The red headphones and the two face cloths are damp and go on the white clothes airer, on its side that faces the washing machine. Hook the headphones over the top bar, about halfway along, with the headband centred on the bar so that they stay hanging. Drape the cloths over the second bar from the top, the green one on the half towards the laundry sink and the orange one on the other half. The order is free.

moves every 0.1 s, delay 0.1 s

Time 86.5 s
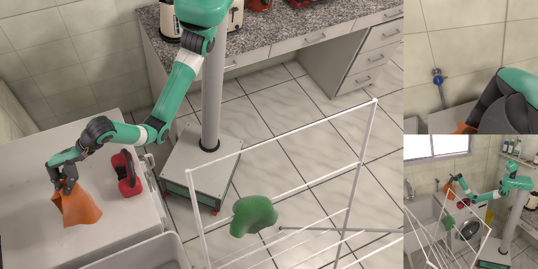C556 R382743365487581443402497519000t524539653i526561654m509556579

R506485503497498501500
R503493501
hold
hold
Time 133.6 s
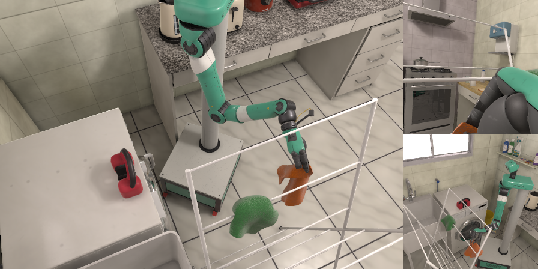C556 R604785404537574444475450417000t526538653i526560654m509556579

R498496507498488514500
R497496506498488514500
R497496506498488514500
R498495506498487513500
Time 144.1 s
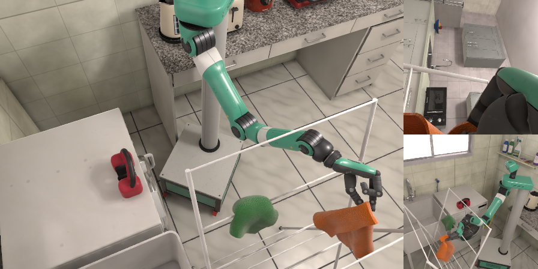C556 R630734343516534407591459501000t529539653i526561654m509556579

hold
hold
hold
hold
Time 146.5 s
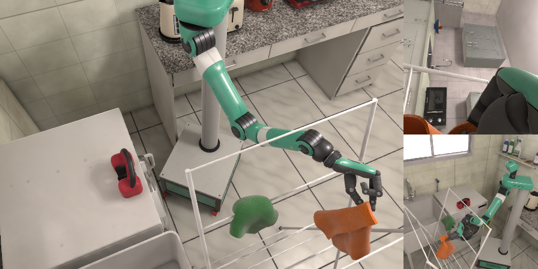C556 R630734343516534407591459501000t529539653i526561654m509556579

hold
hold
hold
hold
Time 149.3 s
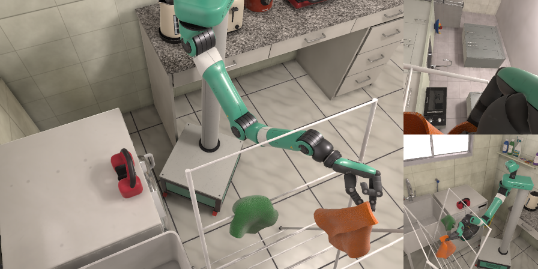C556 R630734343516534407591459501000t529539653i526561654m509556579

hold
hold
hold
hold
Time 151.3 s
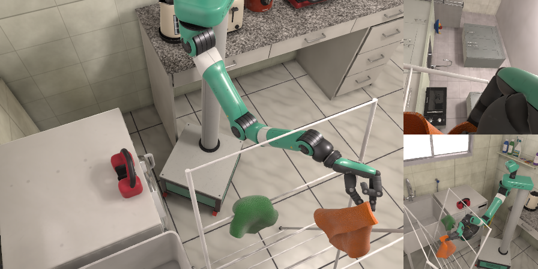C556 R630734343516534407591459501000t529539653i526561654m509556579

hold
hold
hold
hold
hold
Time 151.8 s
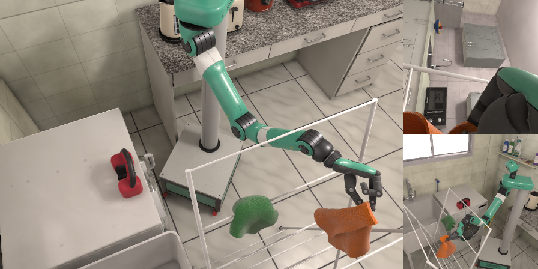C556 R630734343516534407591459501000t529539653i526561654m509556579

hold
R498502505
R495506512501500501500
R491511522501500502500
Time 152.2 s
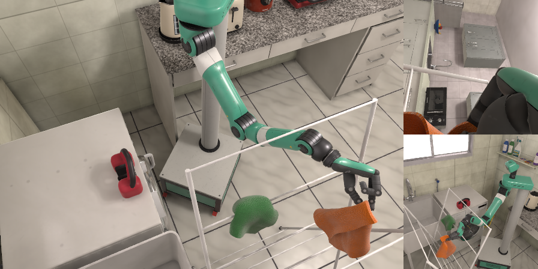C556 R630736346516534407591459501000t529539653i526561654m509556579

R487514530501500502500
R484517535502499503500
R484517537503499503500
R484517538503500503500
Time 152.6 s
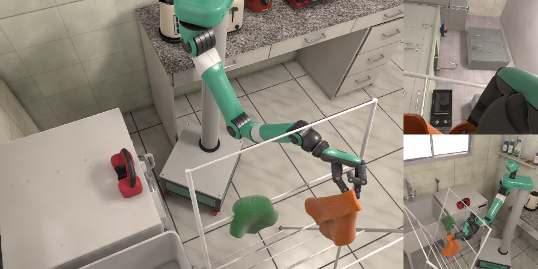C556 R623743360516537408593462501000t529539653i526561654m509556579

R484517538502500504500
R484516534502500504500
R486514532503500504500
R487513530503500504500
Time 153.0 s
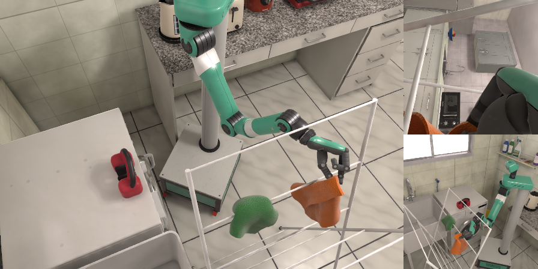C556 R617750376514541410595467500000t529539653i526561654m509556579

R487512529503500504500
R488511529503499505500
R489511528503499505500
R490513524504500506500
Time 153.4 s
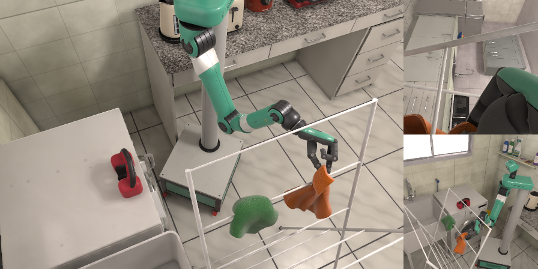C556 R611755389513545412596473501000t529539653i526561654m509556579

R491515521504500506500
R493518517504500506500
R494518513504500506500
R496517509504500505500
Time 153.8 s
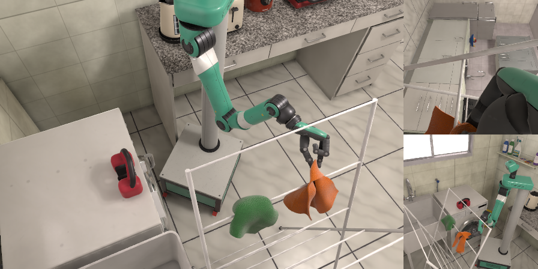C556 R608763397509551414598482500000t529539653i526561654m509556579

R497513507503500504500
R499507504
hold
hold
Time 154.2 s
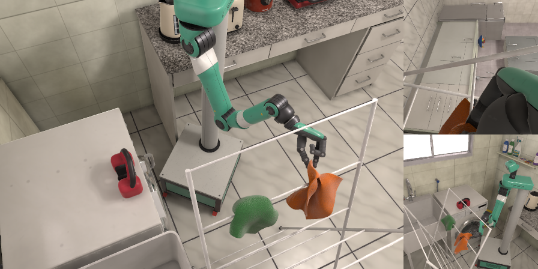C556 R607767399507553416599485499000t529539653i526561654m509556579

hold
hold
hold
hold
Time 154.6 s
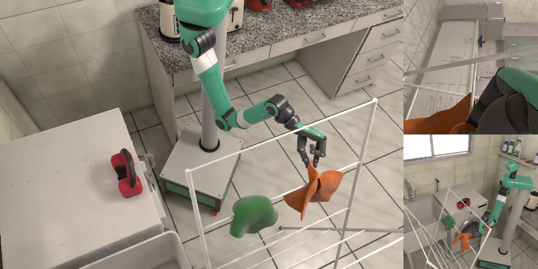C556 R607767399507553416599485499000t529539653i526561654m509556579

hold
hold
hold
hold
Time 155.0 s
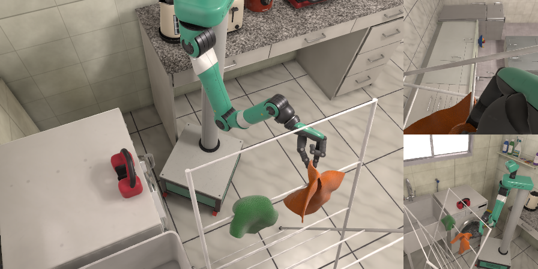C556 R607767399507553416599485499000t529539653i526561654m509556579

hold
hold
hold
hold
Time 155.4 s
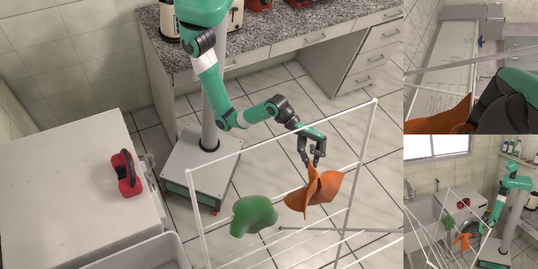C556 R607767399507553416599485499000t529539653i526561654m509556579

hold
hold
hold
hold
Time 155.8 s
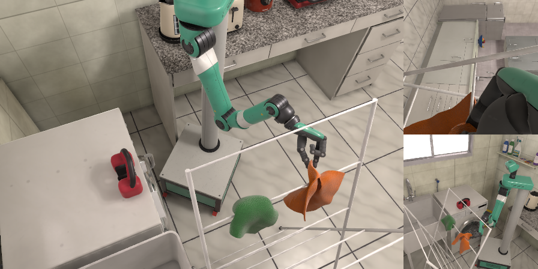C556 R607767399507553416599485499000t529539653i526561654m509556579

hold
hold
hold
hold
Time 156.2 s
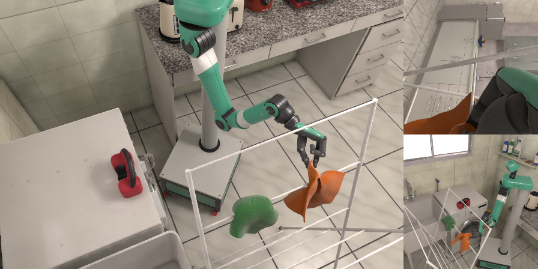C556 R607767399507553416599485499000t529539653i526561654m509556579

hold
hold
hold
hold
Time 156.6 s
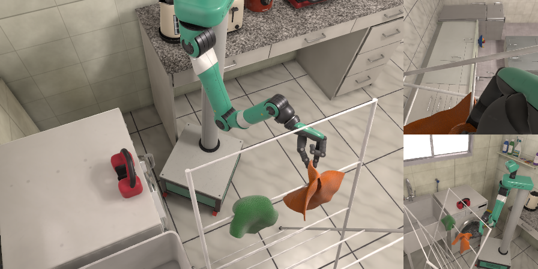C556 R607767399507553416599485499000t529539653i526561654m509556579

hold
R499504501
R499509502499500500500
R499513503
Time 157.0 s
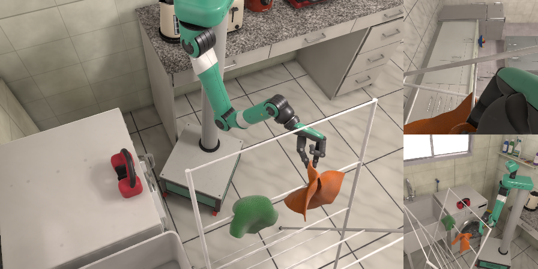C556 R607769399507553415599485499000t529539653i526561654m509556579

R499516503499500500500
R499516502499500500500
R499516501499500500500
R500516500499500500500
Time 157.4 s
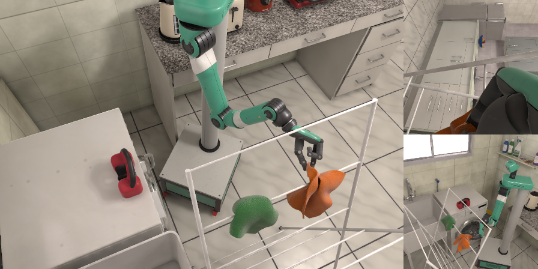C556 R606775400507551415599485499000t529539653i526561654m509556579

R501515499
R501514498499500500500
R500510498
R500505499
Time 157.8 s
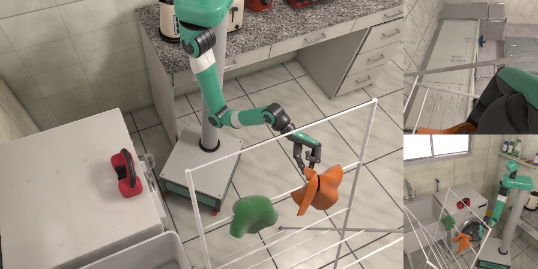C556 R607781399507550414599485499000t529539653i526561654m509556579

R500502500
hold
hold
hold
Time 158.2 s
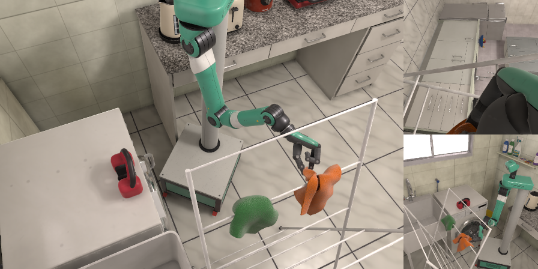C556 R607782399507550414599485500000t529539653i526561654m509556579

hold
hold
hold
hold
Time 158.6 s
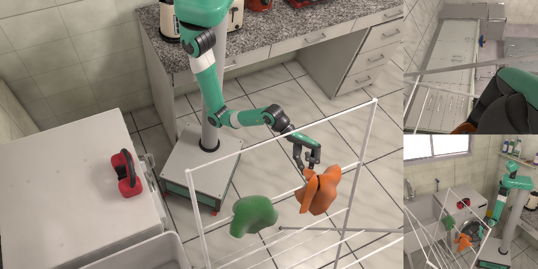C556 R607782399507550414599485500000t529539653i526561654m509556579

hold
hold
hold
hold
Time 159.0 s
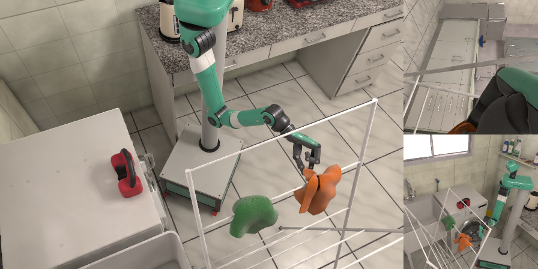C556 R607782399507550414599485500000t529539653i526561654m509556579

hold
hold
hold
hold
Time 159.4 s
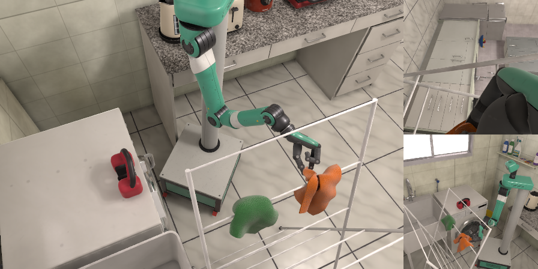C556 R607782399507550414599485500000t529539653i526561654m509556579

hold
hold
hold
hold
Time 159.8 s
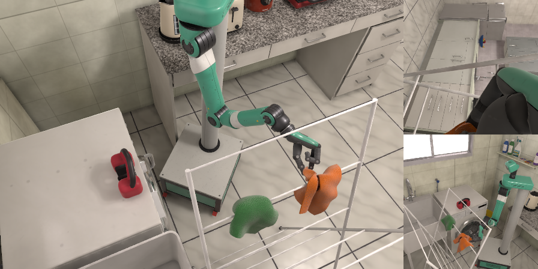C556 R607782399507550414599485500000t529539653i526561654m509556579

hold
hold
hold
hold
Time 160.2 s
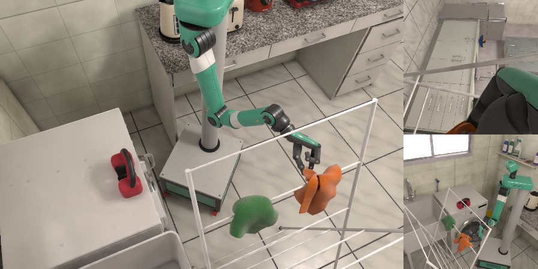C556 R607782399507550414599485500000t529539653i526561654m509556579

hold
hold
hold
hold
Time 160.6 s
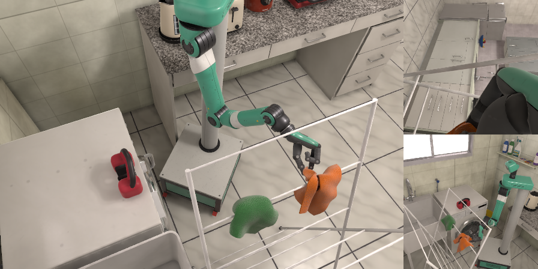C556 R607782399507550414599485500000t529539653i526561654m509556579

hold
hold
hold
hold
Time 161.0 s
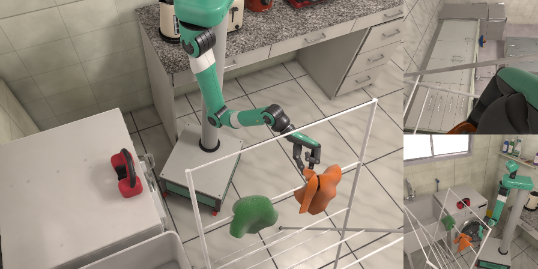C556 R607782399507550414599485500000t529539653i526561654m509556579

hold
hold
R500504499
R501509498
R501513498
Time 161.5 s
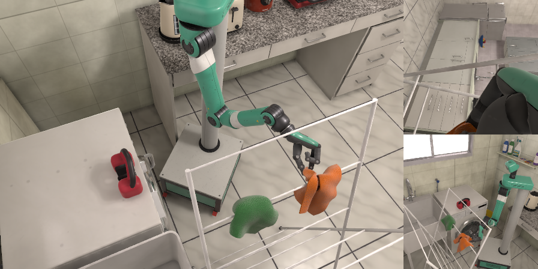C556 R607783399507550414599485500000t529539653i526561654m509556579

R501514498
R501513498
R501510498
R500506499
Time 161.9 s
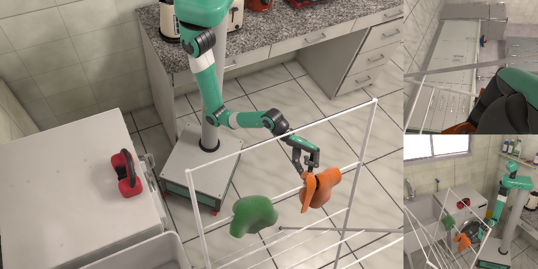C556 R607789398507550414599485499000t529539653i526561654m509556579

hold
hold
hold
hold
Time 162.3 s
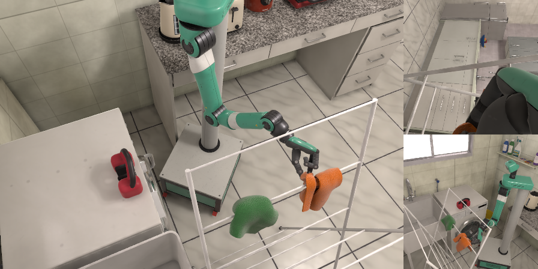C556 R607790398507550414599485500000t529539653i526561654m509556579

hold
hold
hold
hold
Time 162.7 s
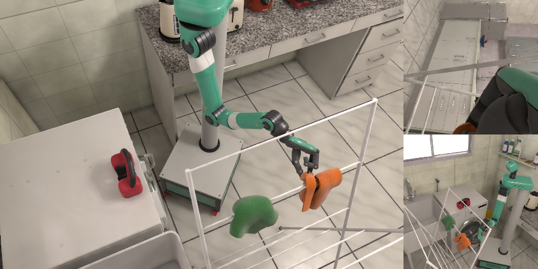C556 R607790398507550414599485500000t529539653i526561654m509556579

hold
hold
hold
hold
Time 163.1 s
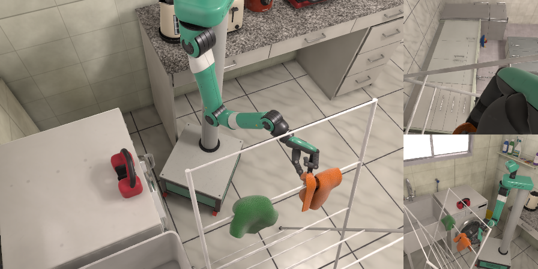C556 R607790398507550414599485500000t529539653i526561654m509556579

hold
hold
hold
hold
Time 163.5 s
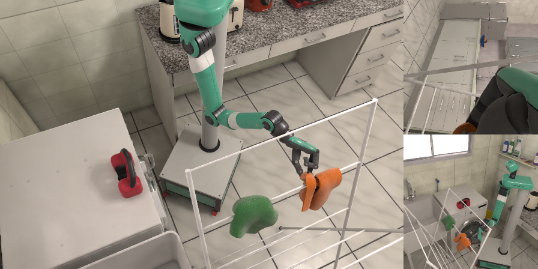C556 R607790398507550414599485500000t529539653i526561654m509556579

hold
hold
R501502499
R501505498
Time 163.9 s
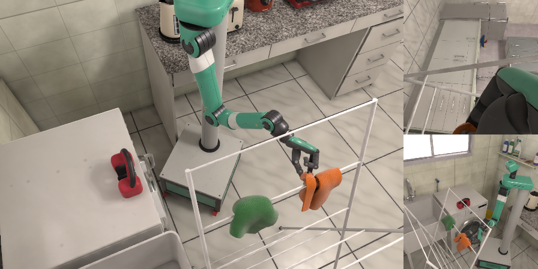C556 R607790398507550414599485500000t529539653i526561654m509556579

R501506497
R501507497
R501507498
R501506498
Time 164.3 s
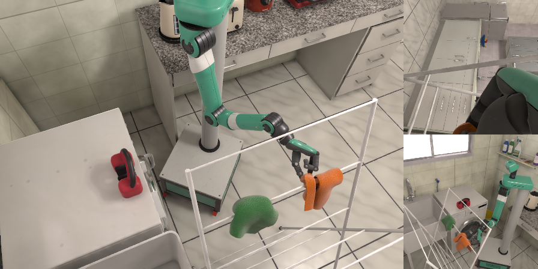C556 R608793397507550414599485500000t529539653i526561654m509556579

hold
hold
hold
hold
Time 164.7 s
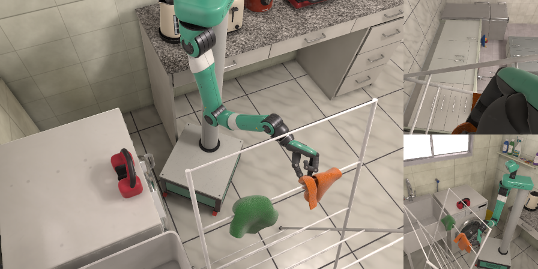C556 R608794396507550414599485500000t529539653i526561654m509556579

hold
hold
hold
hold
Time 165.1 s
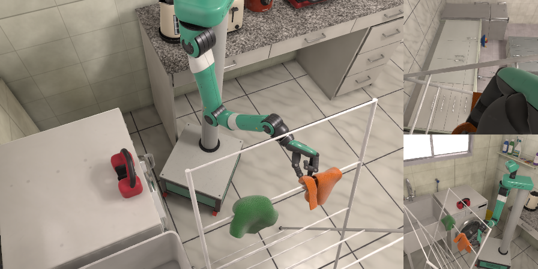C556 R608794396507550414599485500000t529539653i526561654m509556579

hold
hold
hold
hold
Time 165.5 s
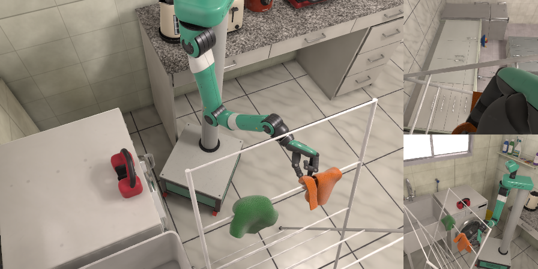C556 R608794396507550414599485500000t529539653i526561654m509556579

hold
hold
hold
hold
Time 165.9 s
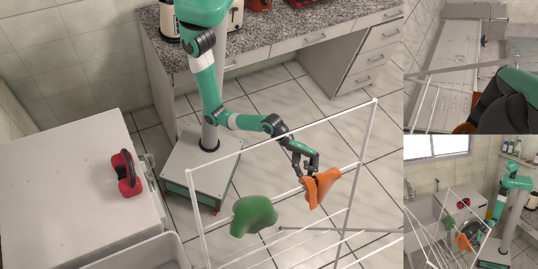C556 R608794396507550414599485500000t529539653i526561654m509556579

hold
hold
hold
hold
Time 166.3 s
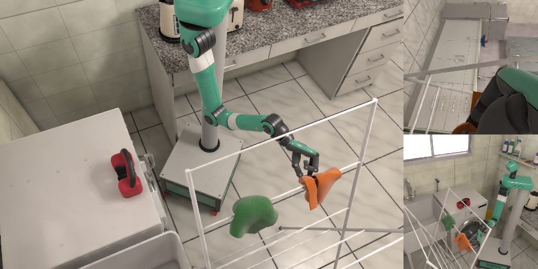C556 R608794396507550414599485500000t529539653i526561654m509556579

hold
hold
hold
hold
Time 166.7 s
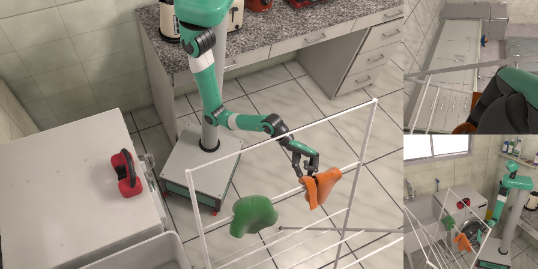C556 R608794396507550414599485500000t529539653i526561654m509556579

hold
hold
hold
hold
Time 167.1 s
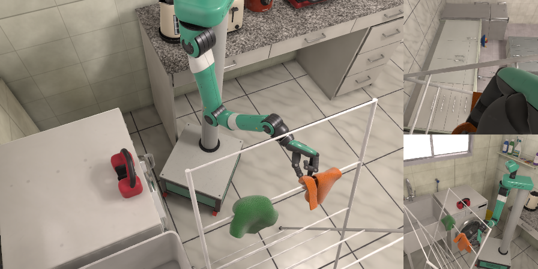C556 R608794396507550414599485500000t529539653i526561654m509556579

hold
hold
hold
hold
